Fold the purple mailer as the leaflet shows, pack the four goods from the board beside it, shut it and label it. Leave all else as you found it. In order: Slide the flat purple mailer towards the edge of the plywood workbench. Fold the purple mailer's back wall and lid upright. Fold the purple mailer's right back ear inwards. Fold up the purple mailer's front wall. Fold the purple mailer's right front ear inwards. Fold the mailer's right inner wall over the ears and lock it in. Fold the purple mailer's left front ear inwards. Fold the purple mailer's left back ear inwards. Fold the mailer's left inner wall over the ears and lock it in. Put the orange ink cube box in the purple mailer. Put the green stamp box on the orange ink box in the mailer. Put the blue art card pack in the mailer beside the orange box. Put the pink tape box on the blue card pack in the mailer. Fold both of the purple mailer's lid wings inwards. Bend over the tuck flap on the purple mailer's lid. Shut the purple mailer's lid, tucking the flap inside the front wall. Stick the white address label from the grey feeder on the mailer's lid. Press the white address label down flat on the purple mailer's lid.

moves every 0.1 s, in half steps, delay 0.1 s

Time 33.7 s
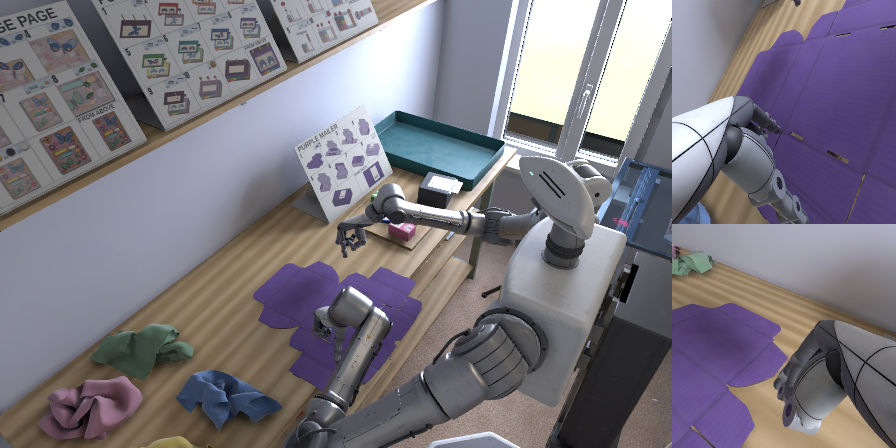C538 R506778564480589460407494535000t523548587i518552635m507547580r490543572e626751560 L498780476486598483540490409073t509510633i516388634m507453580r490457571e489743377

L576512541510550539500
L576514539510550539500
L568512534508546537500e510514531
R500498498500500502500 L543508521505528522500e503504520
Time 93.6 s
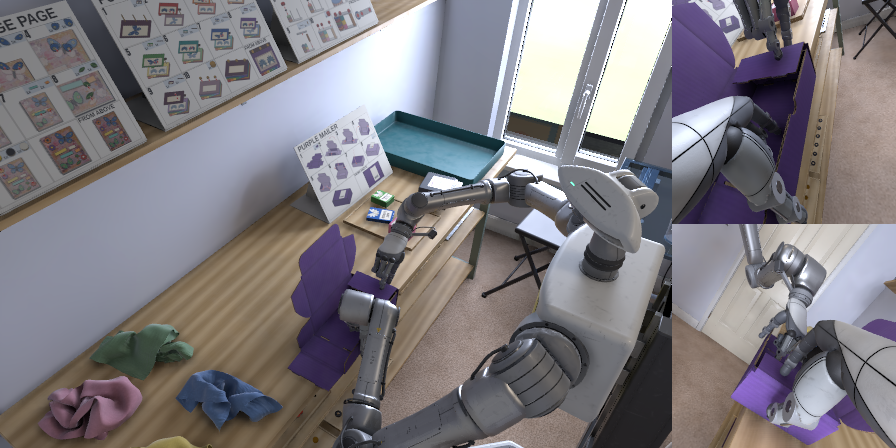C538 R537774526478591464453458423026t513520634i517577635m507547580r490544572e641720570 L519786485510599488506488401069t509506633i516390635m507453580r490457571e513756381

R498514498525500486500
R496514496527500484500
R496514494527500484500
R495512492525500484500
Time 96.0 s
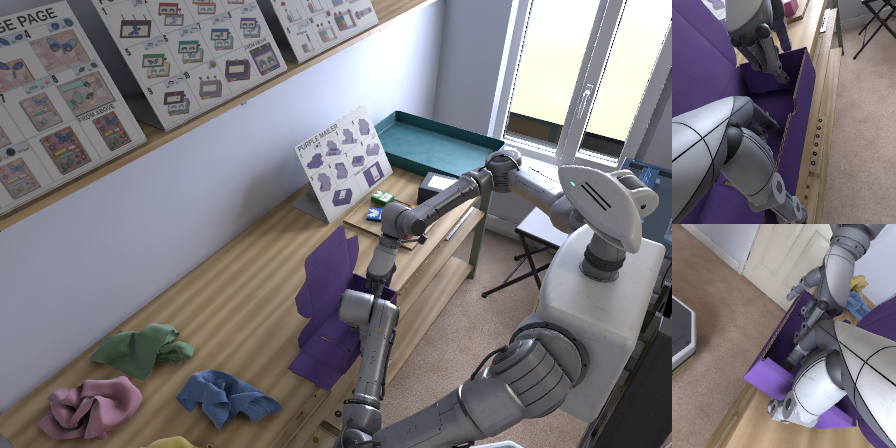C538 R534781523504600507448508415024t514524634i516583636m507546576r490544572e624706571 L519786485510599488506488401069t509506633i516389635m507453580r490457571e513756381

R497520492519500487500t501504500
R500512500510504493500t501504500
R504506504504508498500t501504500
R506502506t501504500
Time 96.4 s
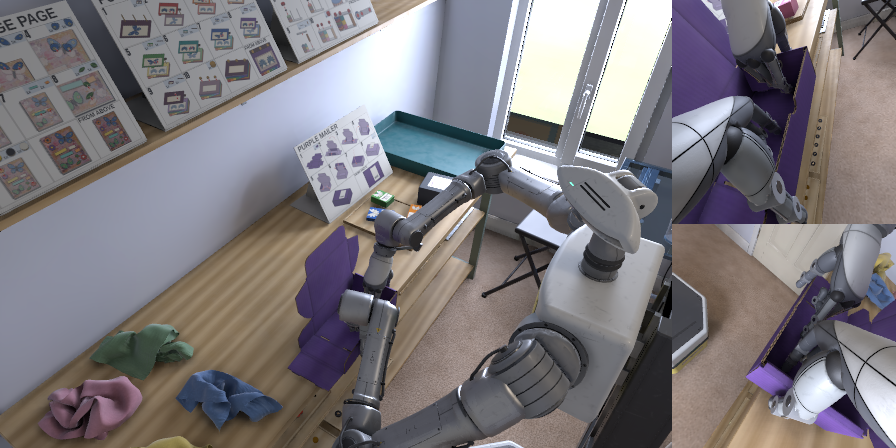C538 R534785522511598517447521418018t515530634i516582636m507548580r490544572e617705569 L519786485510599489506488401069t509506633i516389635m507453580r490457571e513756381

R506502506t501503500
R505498508496500504500t500503500
R507496510490500507500t500503500
R509494513485502509500t500503500
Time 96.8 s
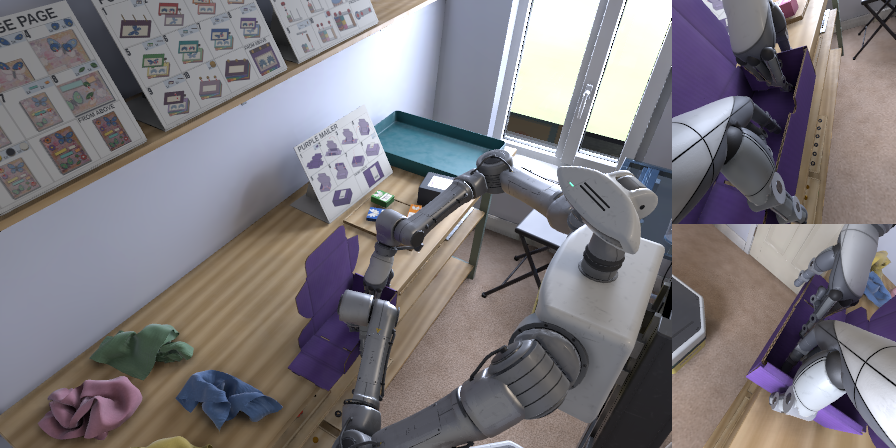C538 R534784523510598516446519418016t516533634i516582636m506548581r490544572e617705569 L519786485510599489506488401069t509506633i517389635m507453580r490457571e513756381

R509492513481502511500t500505499i500493499r500499499
R507490512481502511500t502520493i503477495m500499497r500500497
R505492510481502511500t504534485i505465488 Li500515503
R503492508485502509500t505537481i505467487m500500497r500500497
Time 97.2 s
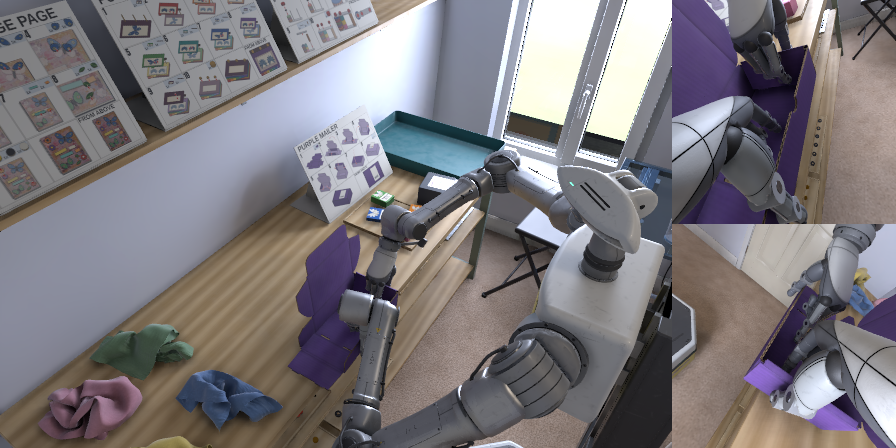C538 R535783523504600506445507417006t516537634i518569634m506550582r489544570e623706570 L519786485510599488506488401070t509506633i518387634m507453580r490457571e513756382

Rt505539480i503478491m500499496r500500497
R502492504494500504500t505540479i502485494m500498495r500500497
Rt505539479r500500497 Li500515504
Rt505539479m500497494r500500497
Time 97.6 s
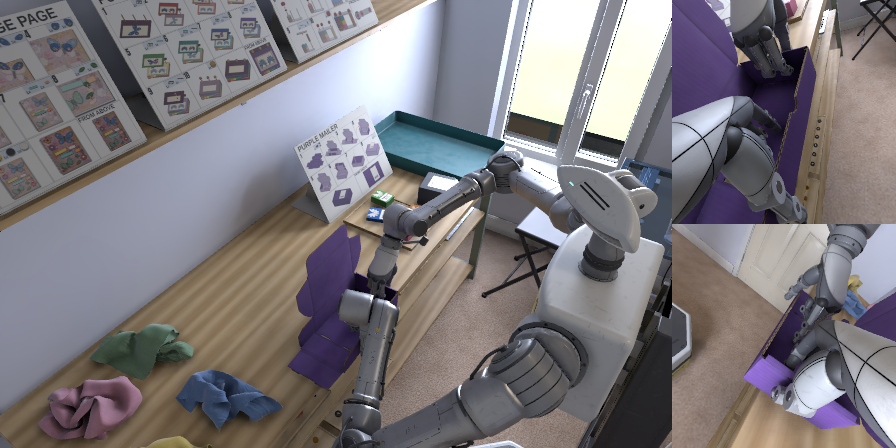C538 R535783524501600502446502416000t517540633i518559631m506554581r489545566e626707571 L519786485510599488505488401070t509506633i517387634m507453580r490457571e513756381

Rt505539479m501498495r500501497 Li499515504
Rt505539479m501498495r500501497 Li499515503
Rt505539479m500498495r500501497
R502500500498504504500t504530485i502489496m500498495
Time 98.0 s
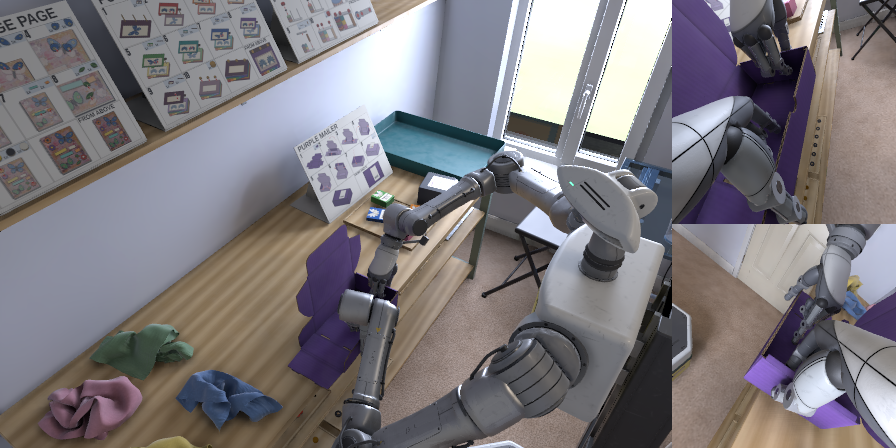C538 R535782524501600502446502416000t517541633i518560631m506555579r489545562e626707571 L519786485510599488505488401070t509506633i517388634m507453580r490457571e513756381

R504508502t503526488i501493498r499501498
R506516502496504502500t503524490i501496499
R504524502496504502500t502522491i500498500
R504532502t502520492i500499500
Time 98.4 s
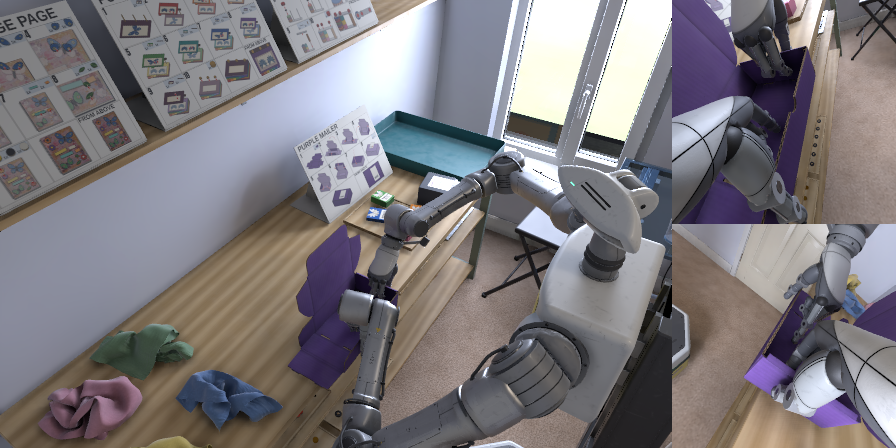C538 R536783524501600502444502417002t517541633i518561632m506557577r489547560e626708571 L519786485510599488505488401070t509506633i516387634m507453580r490457571e513756381

R504538502t501518493i501494497
R506540502t501518494i501495498 Lt500502500
R506544504t502518494 Lt499504500
R508544505t502518494i501498500
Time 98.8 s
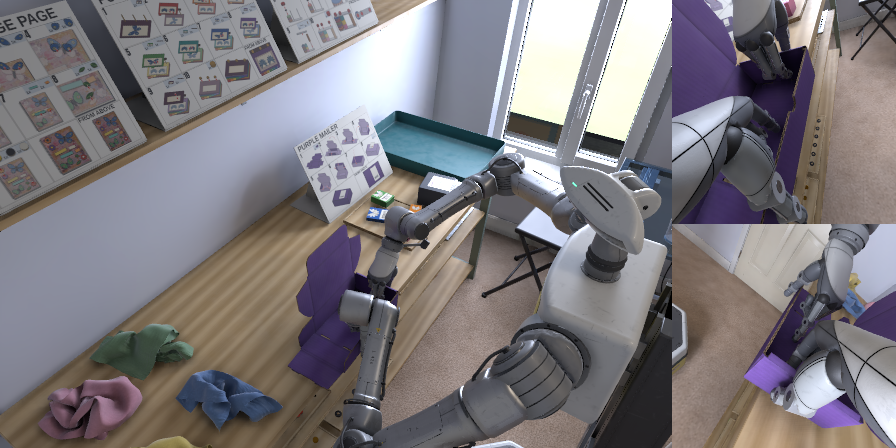C538 R535784524499600503444502417003t517538634i518559631m506557574r488547558e626709571 L519786485510599488505488401072t509507633i516386633m507453580r490457571e513756382

R510544507t502519493
Rt502519493e504518496
Rt502519493i500499499
Rt502519493
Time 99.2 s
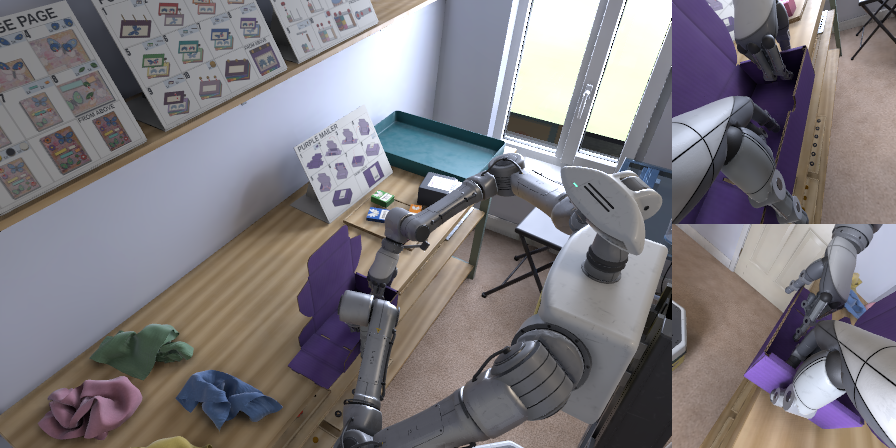C538 R535785524498600504444503417004t516537634i519558632m506556574r488546557e626709570 L519786485510599488505488401075t509510633i516386633m507453580r490457571e513756382

Rt502519494
Rt502519494
Rt502519494
Rt502519494
Rt502519494
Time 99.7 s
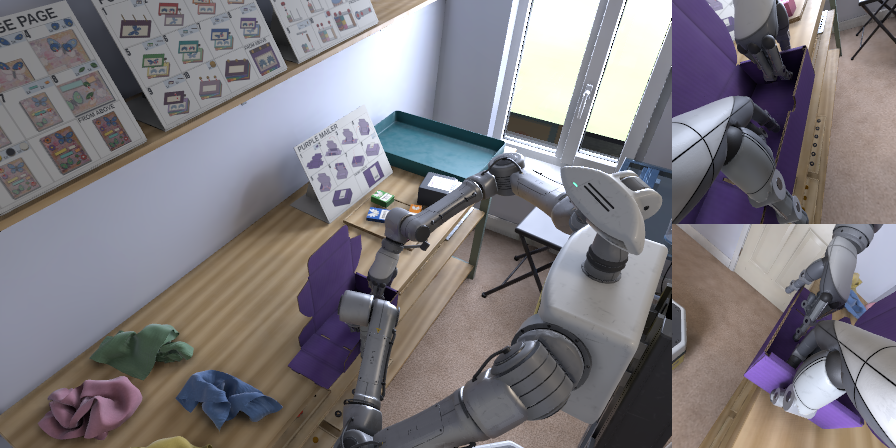C538 R535785524498600504444503417004t516537634i519559631m506556574r488546557e626709571 L519786485510599488505488401075t509510633i516386633m507453580r490457571e513756382

Rt502517495i500502501
Rt501514496i499504502
Rt501512497i499506502
Rt501510497i499506501
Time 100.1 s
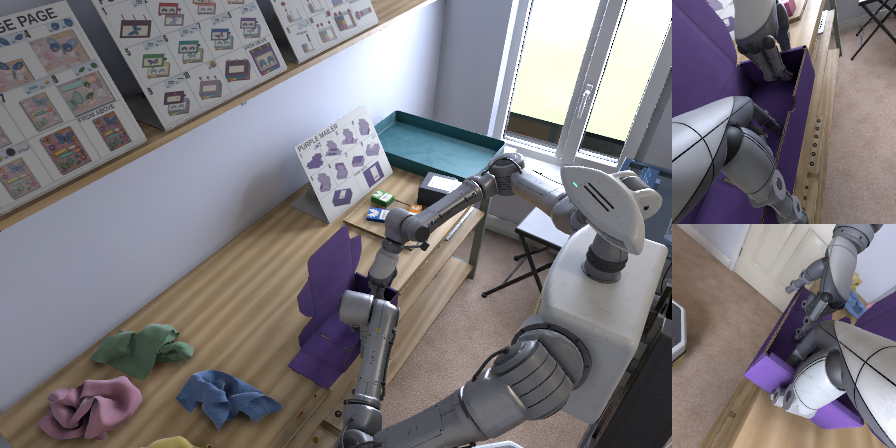C538 R535785524498600504444503417005t516537634i519561632m506556574r488546557e626709571 L519786485510599488505488401075t509510633i516386633m507453580r490457571e513756382

Rt501509498i499505501 Lt500499500
Rt501509498i499504501r500500503
Rt501508498m500497500r500500504
R512536507t501508498i500502501
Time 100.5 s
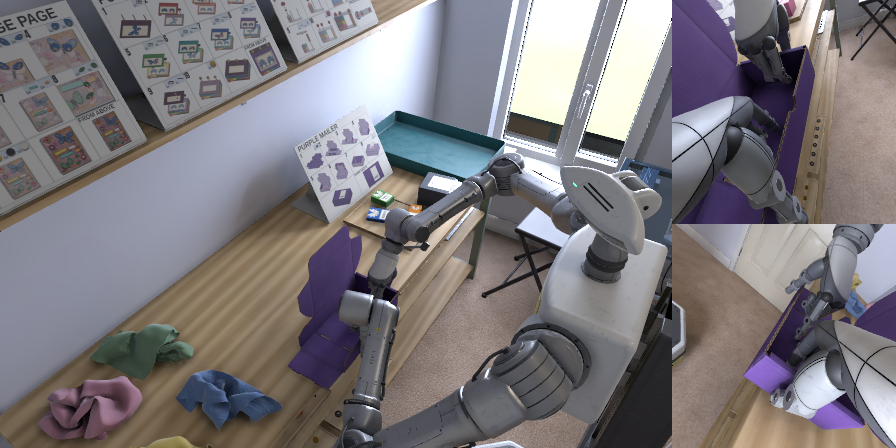C538 R535786524498600504444502417009t516535635i517567634m506555574r488546557e626709571 L519786485510599488505488401074t509509633i516386633m507453580r490457571e513755382

Rt501508498i500502500m500497501r500500505
Rt501508498m500496501
R512534507t501508498r500500506 Lt500499499
R512524507t501508498 Lt500498500
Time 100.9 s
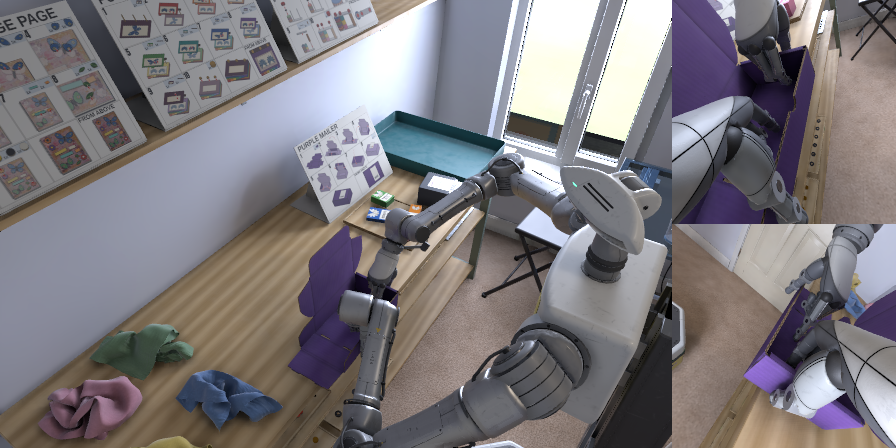C538 R535786523498600504444502417010t516535635i517569634m506555574r489546557e626709571 L519786485510599488505488401073t509509633i516386633m507453580r490457571e513755382

R512512507t501508498
R512502507t501508498m500496501 Lt500501501i500516504
R510494507t501507498i500501500r501499504 Lt500502500
R510490507t501507498
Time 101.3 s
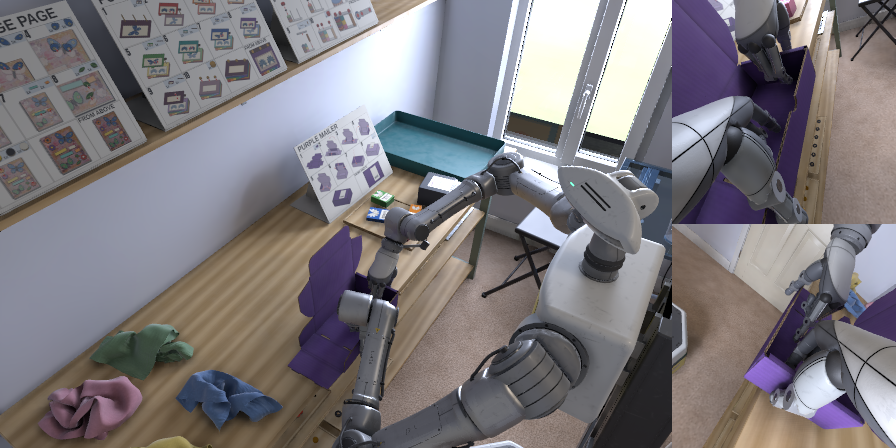C538 R535785524500600503444502417010t516536635i517570634m506554576r489546561e626708571 L519786485510599489505488401075t509511633i517386634m507453580r490457571e512756382

R506486504t501507498
R504488504t501507498r500500501
Rt501507498 Lt500497501i498517504
Rt501506498 Lt500496501
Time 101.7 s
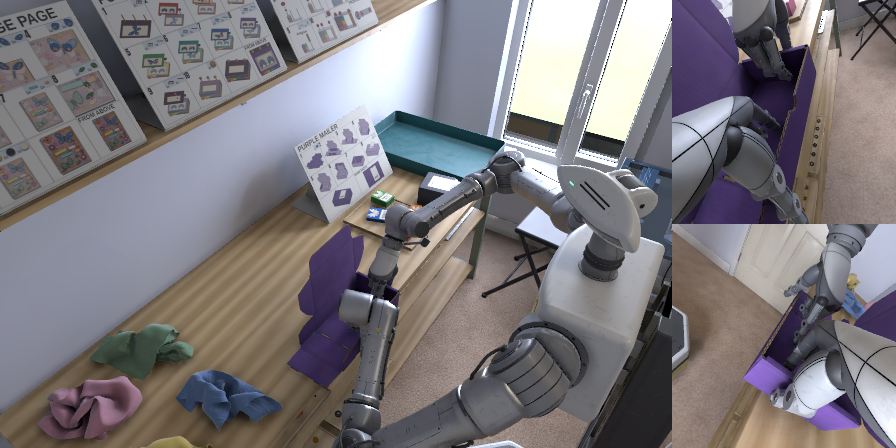C538 R536783524501600501444501417009t516536634i517570634m506553578r489545563e627707571 L519786485510599488505488401077t509512632i517385633m507453580r490457571e513756381

Rt501506498
Lt500497501
hold
Lt500497501
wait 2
Li498518504
Lt500499500
R502500502 Lt500501499
Lt500502499
Lt500502499
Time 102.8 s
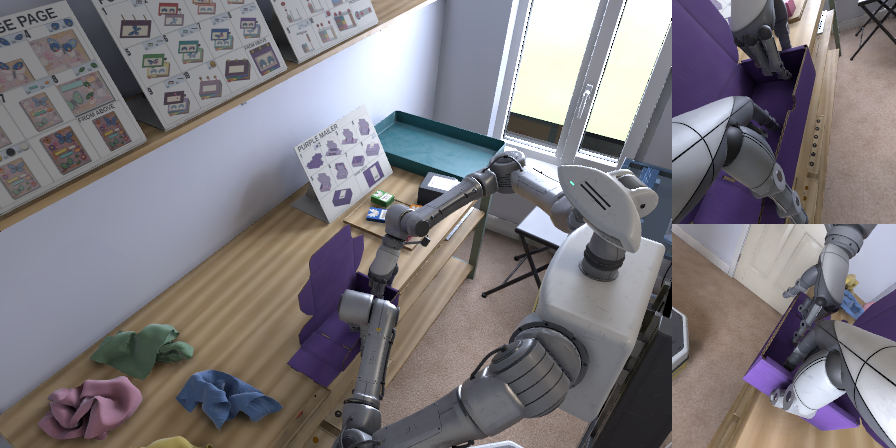C538 R536783524501600501444501417009t516536634i517570634m506553577r489546563e627707571 L519786485510599488505488401077t509512631i516385633m507453580r490457571e513756381

Lt500502499
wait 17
R504500504498502502500t500505499m500498500
R506500504498504502500t500501500i499501501r500499503
R508500505t499494500i499503501m500496503r500499506
R506498504t499491500i499503501m500495502r500499506
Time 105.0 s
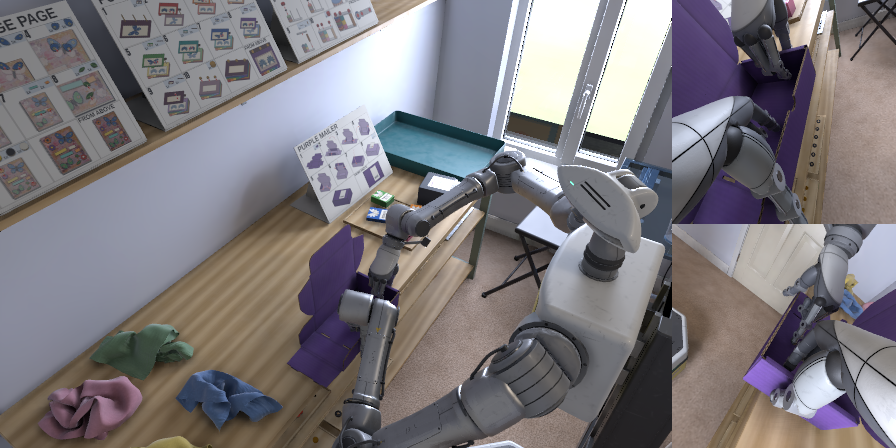C538 R536783524500600501443501418010t516536634i517571635m506553578r489545565e628707571 L519786485510599488504488401080t508515630i516385633m507453580r490457571e513756382

R506496504498502500500r500499505
R504490504m501496499
R504472504m501495499
R504452502m501495499
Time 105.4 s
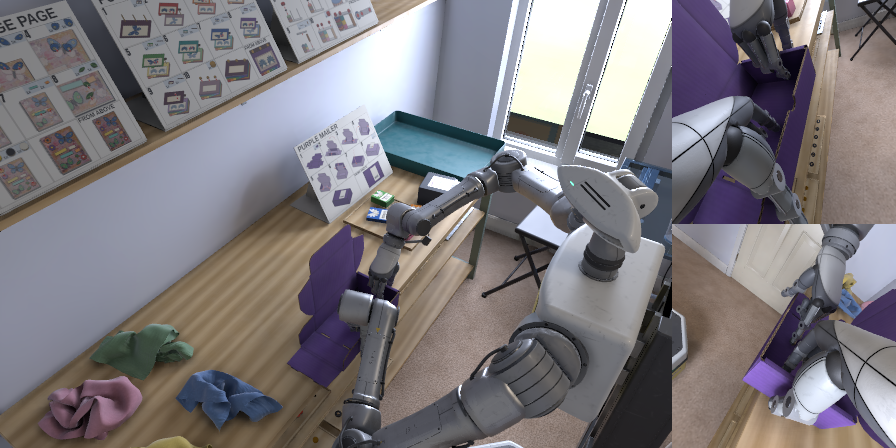C538 R536781525501600501442501419017t515528634i517573635m507549580r489544571e629706572 L519786485510599488504488401080t508515630i516385633m507453580r490457571e513756382

R502438498m500498501 Li498517504
R498436498m499501500
R498458498
R498484498m500501500
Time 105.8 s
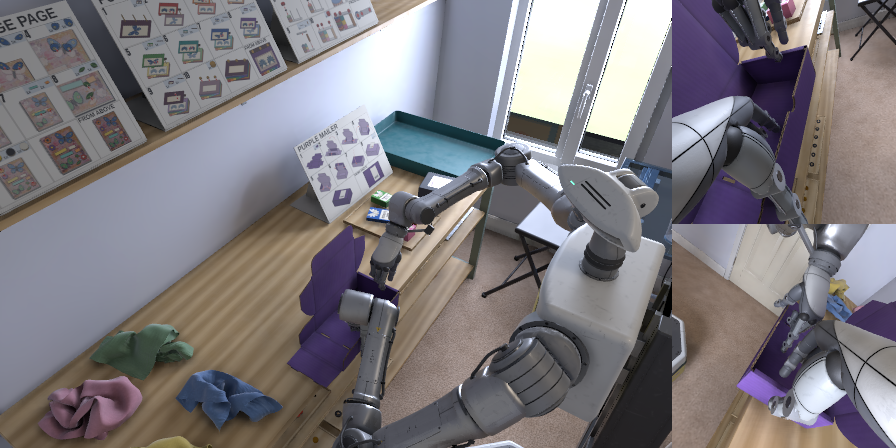C538 R537770525500600500442500419016t515528634i516573635m507546580r489544571e630701573 L519786486510599488504488401080t508515630i516386633m507453580r490457571e513756381

hold
R498498498
Re494494500
hold
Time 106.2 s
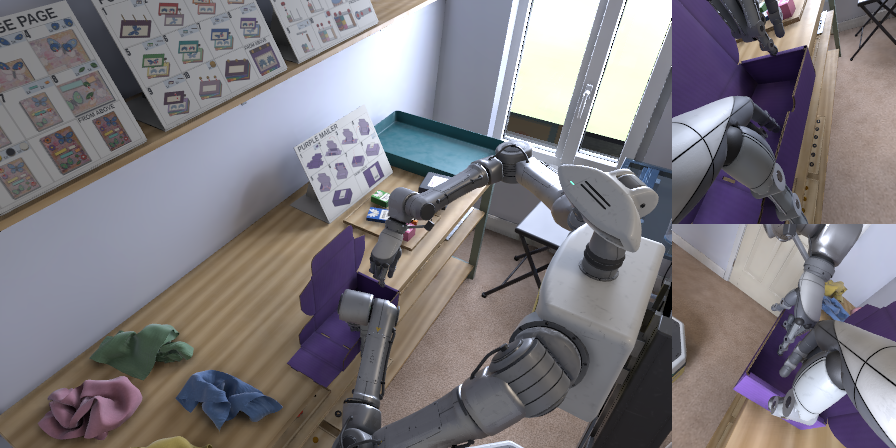C538 R537768525500600500442500419016t515528634i516574635m507547580r489544571e630699573 L519786486510599488504488401080t508515630i516386633m507453580r490457571e513756381

R495494492504508500500t500496500i500504500 L499502490i499517504
R483486481510520497500t499493500i500507500 L499474490
R476482468514528497500t499493500i500507500 L495438488490496501500
R470484462514532497500 L491400485494492502500t500497502i501499500
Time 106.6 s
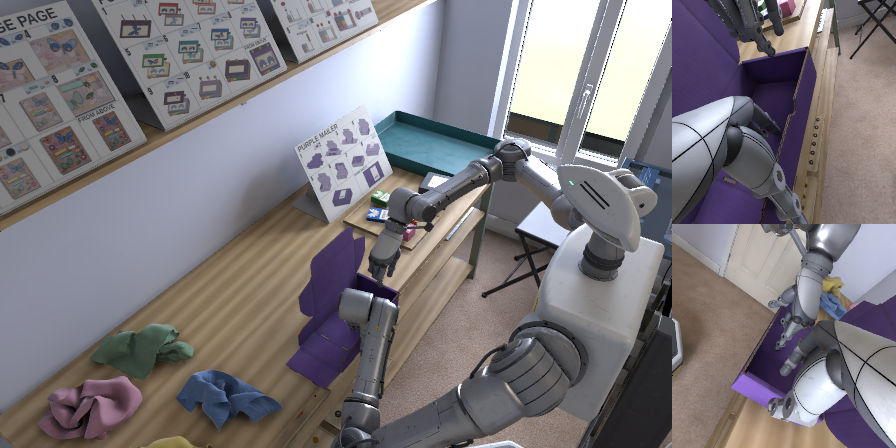C538 R535767524501600503437503423022t514524634i517577635m507547580r489544571e629698573 L519785485510598486505485401073t508515630i515398637m507453580r490457571e512755382

R472490460514536497500 L488398461498492504500t500496503i501488498
R472494460516536497500 L491418429502498506500i501487497
R470504460516536497500 L493452397505508508500t500498501
R468518460516534497500 L498484378505516508500
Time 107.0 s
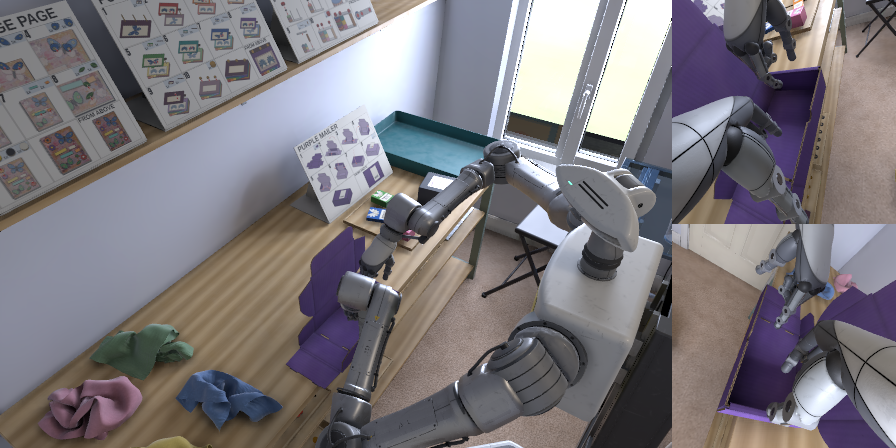C538 R529765516507599513419513443028t514520634i516582635m507547580r489544571e617701570 L517765475507599486509486401073t509510633i516390635m507453580r490457571e505746373

R476542468514526499500 L500514374505520508500
R487564483508516501500 L502532382506520506500
R498576496e491552483 L496554412506516504500
R502578500e497546486 L491578453504512502500
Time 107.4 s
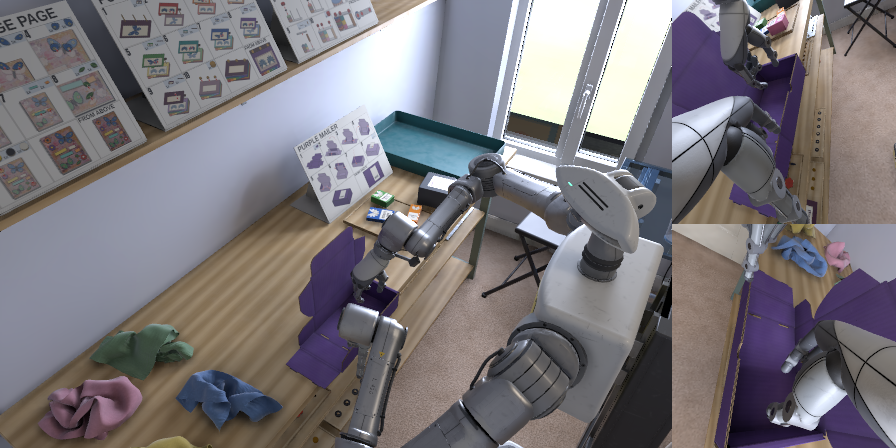C538 R524773511511598519411518458028t514520634i516582635m507547580r489544571e611708566 L516768453500600491498491400073t509510633i516388634m507453580r490457571e510744351

R504566502e501540488 L473574486502508500500
R502546502 L452542505
R502528502 L440510522500500496500
R504524500 L442500536501500492500
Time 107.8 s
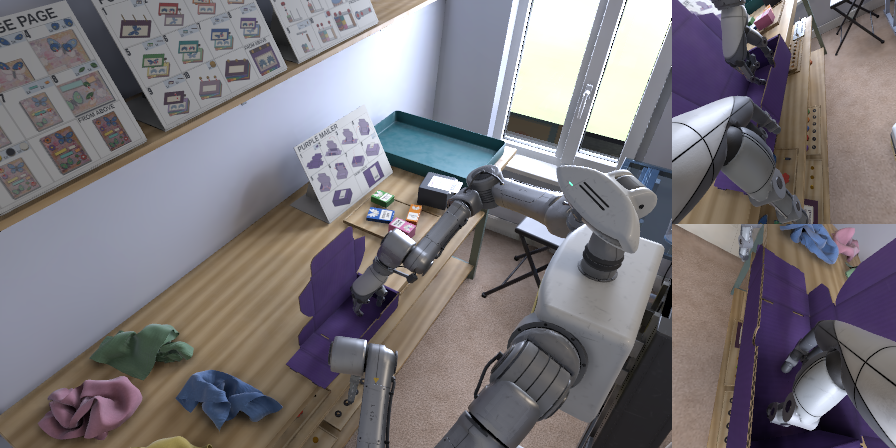C538 R524786511511598519411518458028t514520634i516581635m507547580r489544571e611716564 L510780448499600493492493401073t509510633i516388634m507453580r490457571e515745341

R506526502 L455498553503498488500
Ri500504501 L468500564503498486500
Ri500506502 L488498569499498486500i499498499
Ri500508502 L509496571495498488500
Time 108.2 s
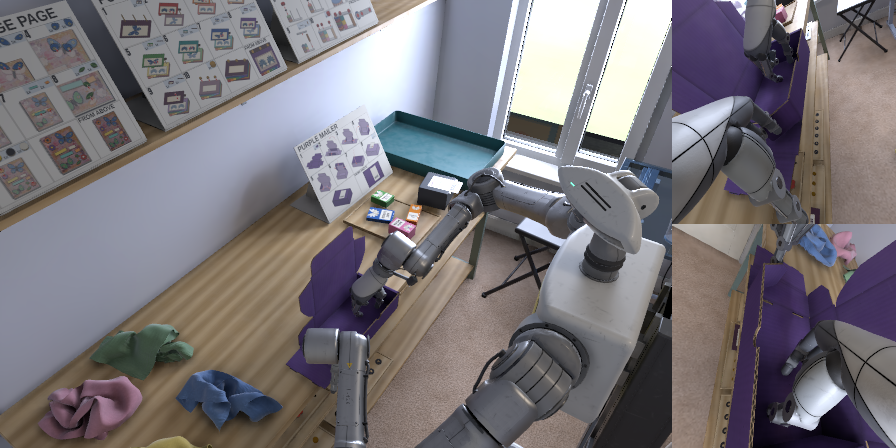C538 R523786511508598519410515458026t514520634i516577634m507547580r489544571e612717563 L500781459509599494492495401072t509510633i517390635m507453580r490457571e508744355

Ri500509503 L532492566489496489500i500497499
Ri500510503 L548490557482494493500i500497499
Ri501511503 L553488542482494495500
R510524505i501513502 L550490525484496495500i501498499
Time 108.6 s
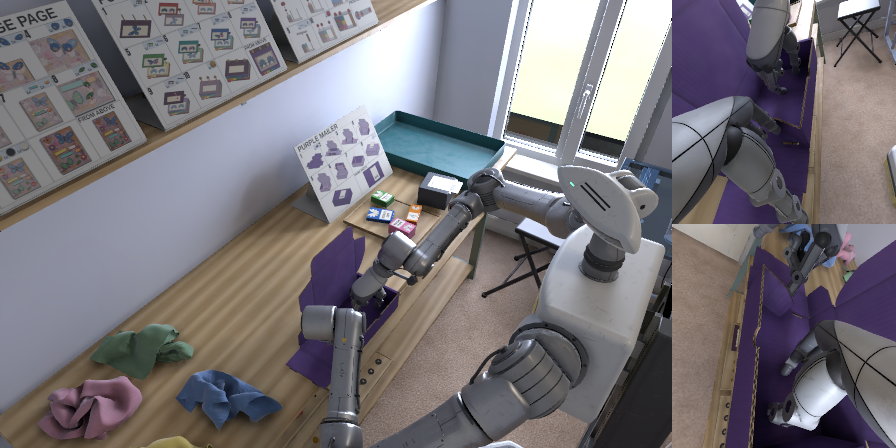C538 R523786511508598518410515458025t514520634i516576635m507547580r489544571e612717563 L506780470516598486493487401073t509510633i516388634m507453580r490457571e505745367

L539492511488498495500i501499500
Ri500514502 L526496504492498497500i501501500
Ri500515502 L494500496502500502500i501504501
L451508485516504505500i501505502
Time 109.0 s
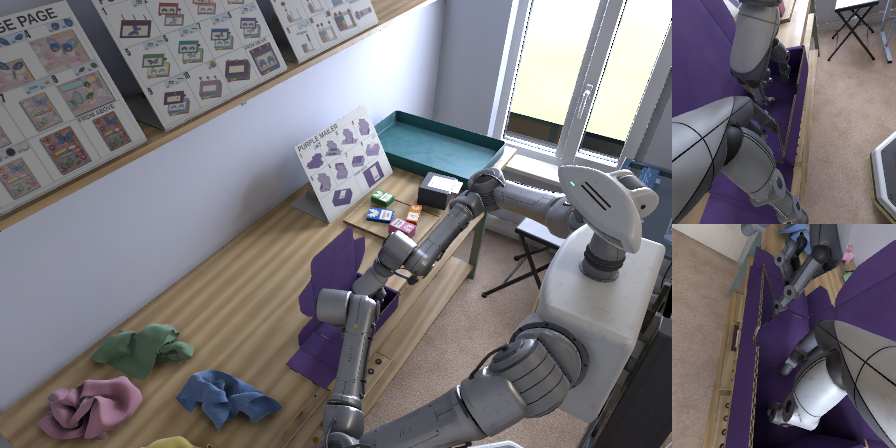C538 R523786511507598518410514458026t514520634i516577635m507547580r489544571e613717563 L514778473519596478495478402073t509510633i516387634m507453580r490457571e504746375

Ri500516501 L426512463524506508500i501505502e512502431
Ri500516501 L428512435525506512500i500502501e520500405
Ri500517501 L432506432516492507500i500497499e519494415
Ri500518501 L425496451500466494500i499496499e507490454
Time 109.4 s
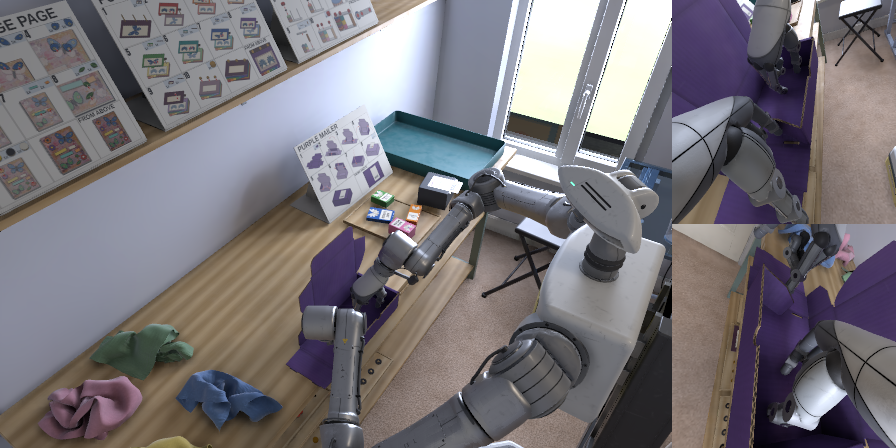C538 R523786511507598518410514458026t514520634i516578635m507547580r489544571e613717564 L501780464512599492493493400071t509510633i517392635m507453580r490457571e508745358

Ri501519501 L413492482491446481500i499497499
R506526502503500492500i501519501 L405494508492440475500
Ri501520501 L412496530496444476500
L424500555501452480500i500497499
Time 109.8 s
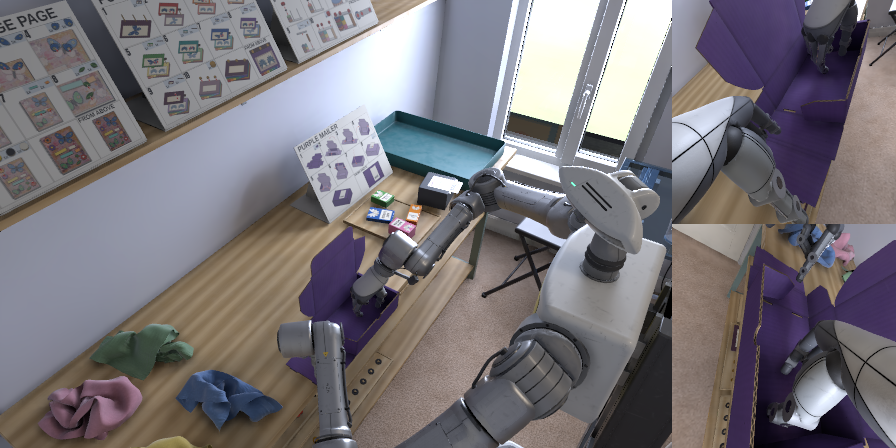C538 R524786511507598518410515458027t514520634i517578635m507547580r489544571e613717564 L486779461525597495523489403072t509510633i516390635m507453580r490457571e507744358

Ri500521501 L455502571505468488500
Ri500522501 L495504576506486496500
Ri500523501 L527504546506500504500
Ri500524501 L544502499503508508500
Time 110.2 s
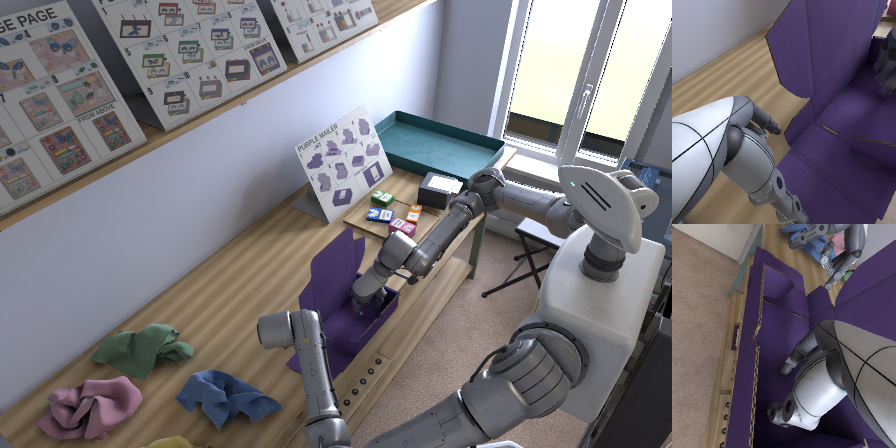C538 R524786511508598518410515458026t514520634i517578635m507547580r489544571e612717563 L476779473536593504543487411072t509510633i516390635m507453580r490457571e505746370

L550500465499516514500
Ri500525500 L553500461493528522500
L553500479490538531500
Ri500525500 L554502497489544539500
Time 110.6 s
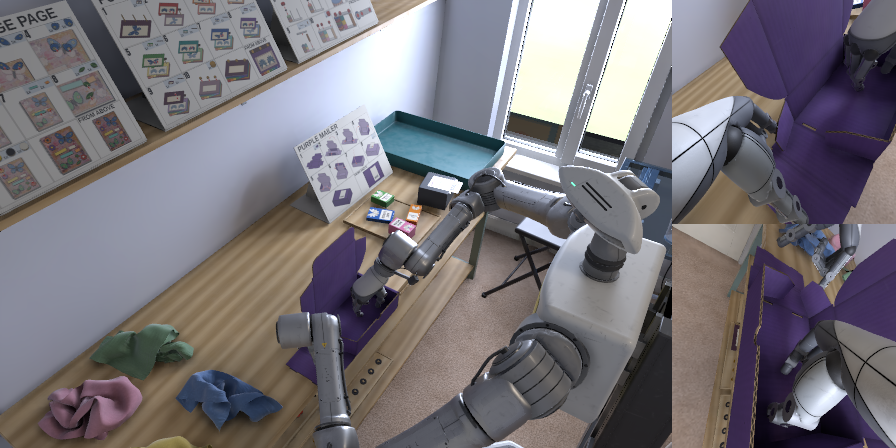C538 R524786511508598519410515458027t514520634i516579635m507547580r489544571e613717564 L486780470526597500534491407073t509510633i516388634m507453580r490457571e507747365

Ri500526500 L555502520493546546500i501499500
L552502539495544550500
Ri500527499 L541502555499536550500
L526502568501526546500
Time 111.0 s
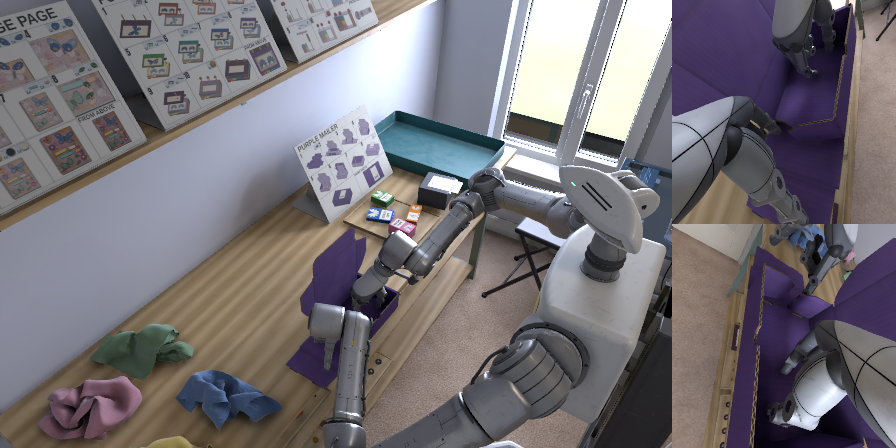C538 R524786511508598519410515458027t514520634i516579635m507547580r489544571e612717564 L495780472493599491507492401073t509510633i516389635m507453580r490457571e506747367

Ri500528499 L510502563502516534500i501498499
L497502550503510522500
Ri500528499 L488502533501506514500i500497499
L486502525501502510500
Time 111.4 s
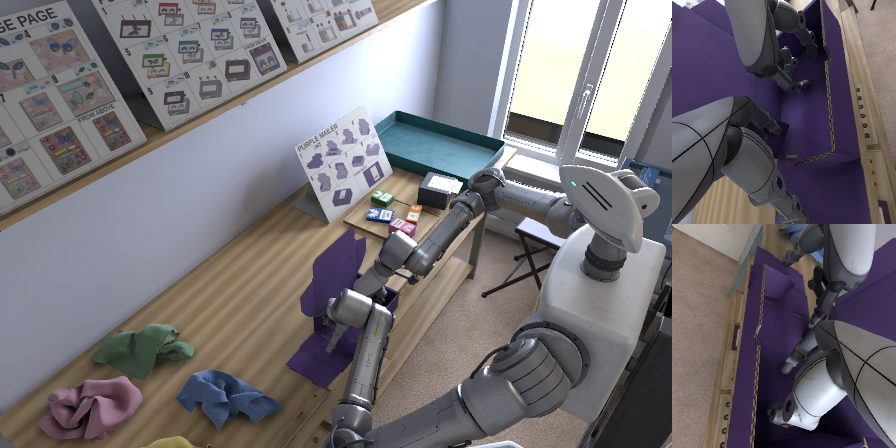C538 R524786511508598518410515458027t514520634i516580635m507547580r489544571e612717564 L497780486466594495495493400073t509510633i517388634m507453580r490457571e507749379

Ri501529499 L496500496500498496500
L509498450499494478500
L505498420498484462500
L487498417499474452500
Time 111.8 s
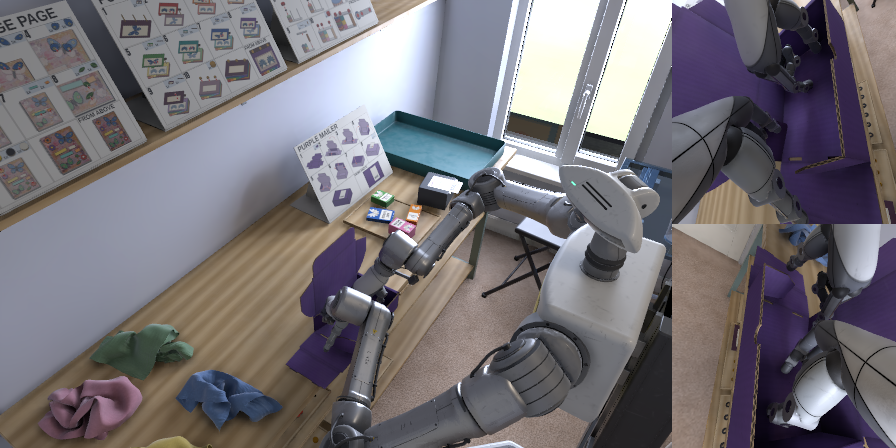C538 R524786511507598518410515458028t514520634i517580635m507547580r489544571e613717564 L497780484469595494496492400074t509510633i517387634m507453580r490457571e506748377

L473494420501478456500i499501500
Ri500528499 L469484418504494470500
L476482430505504484500
L486488461
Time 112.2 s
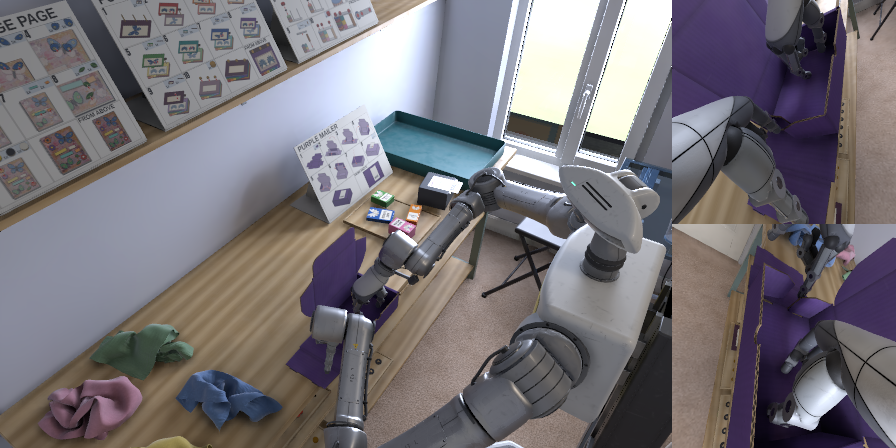C538 R524786511508598518410515458028t514520634i517580635m507547580r489544571e613717564 L494778465497600494505494400073t509510633i516388634m507453580r490457571e506743357

hold
L500502502500500498500
Ri500529499 L500502502
hold
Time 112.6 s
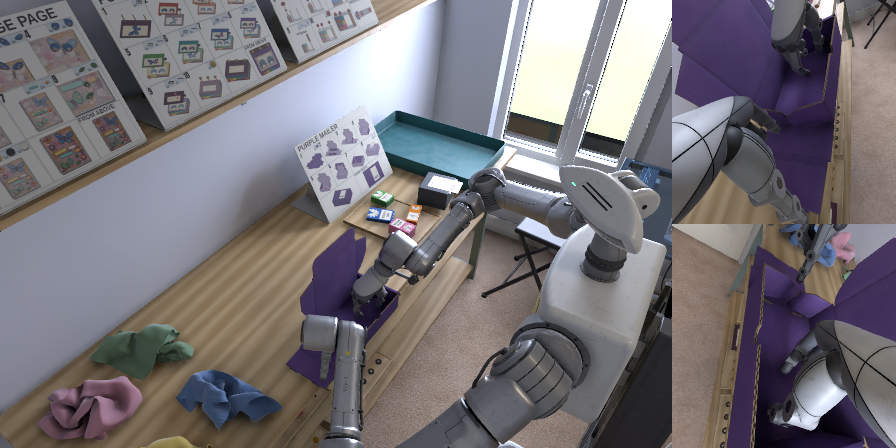C538 R524786511508598518410515458028t514520634i516580635m507547580r489544571e613717564 L493777463499600495504495400073t509510633i516388634m507453580r490457571e507742355

hold
hold
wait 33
Ri500530499 L499502490501512508500t500495501i500508502
L501502480505526514500t501492501i500511502
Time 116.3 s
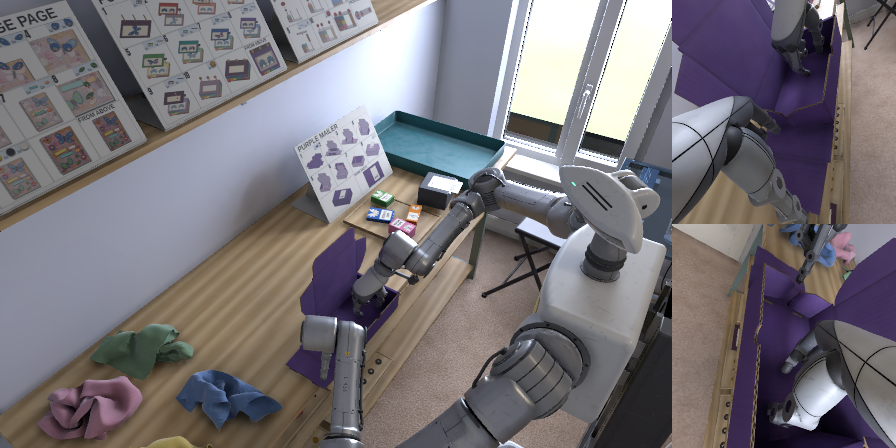C538 R524786511508598518410515458028t514520634i516580635m507547580r489544571e613717564 L493777462498600495501495400071t509509633i516390634m507453580r490457571e507742355

L502502474509534519500t501490500i500513501
L500502474509534517500t501490500i500511500
L500502474507532516500t501491500i500509500
L500502476507532518500t501490500i500509500
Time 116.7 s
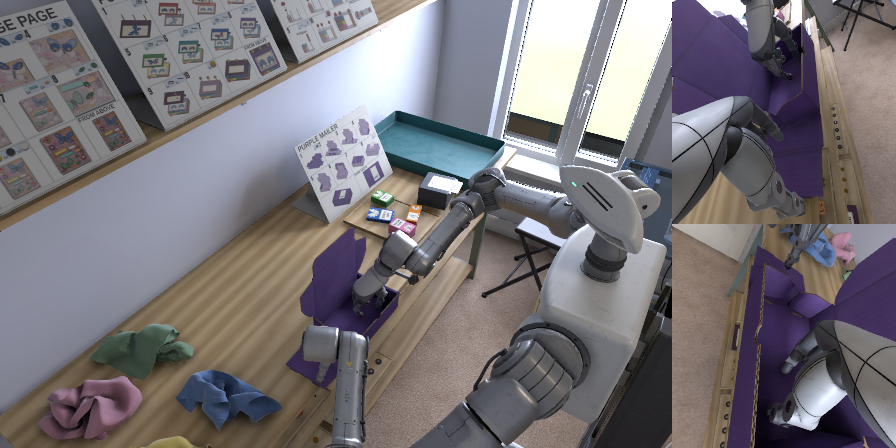C538 R524786511508598519410515458028t514520634i516580635m507547580r489544571e613717564 L493777458486599502481499402052t511497634i516404636m507453580r490457571e507739348

Ri500530498 L502504476509532519500t502490500i500510500
L504508474509532519500t501490500i500510500
L504512470511530521500t501491500i500504500e519490457
L506518470513526523500t500498500i500503500
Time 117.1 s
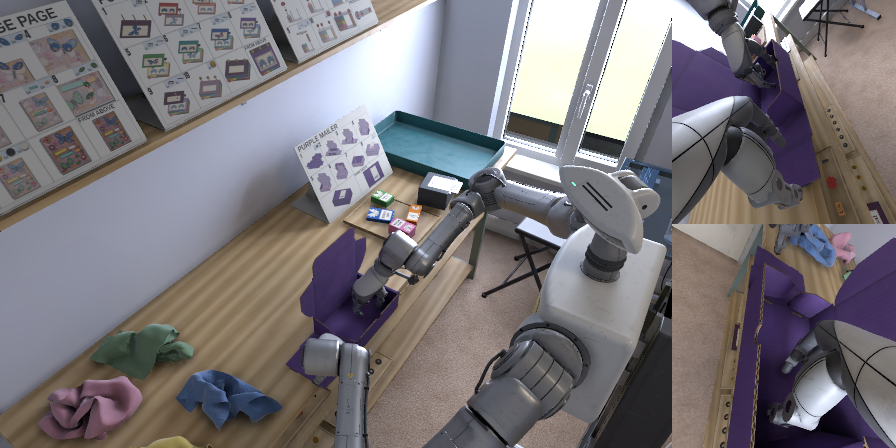C538 R524786511508598518410515458028t514520634i516580635m507547580r489544571e613717564 L493778453474596512459501409034t513485634i516416636m507453580r490457571e509735340

L508524470514522525500t500499500
L510530469514520527500t500499500
L514536469518518529500t500497500
L518540469520514529500i500505499
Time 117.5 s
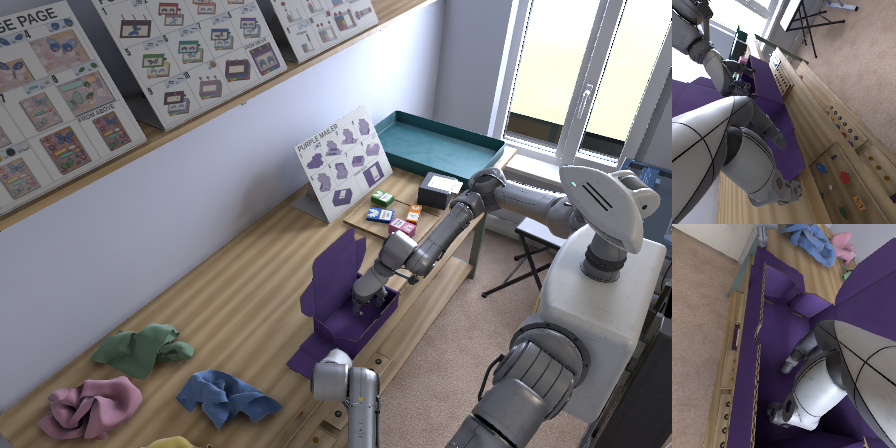C538 R524786511508598518410515458028t514520634i516580635m507547580r489544571e613717564 L494783447460587527445501416030t513482634i516418636m507453580r490457571e515735330

Ri500529499 L516544471520510529500i500501500
L510546475518510529500
L490542495515506521500i500498500
L469530516507504510500
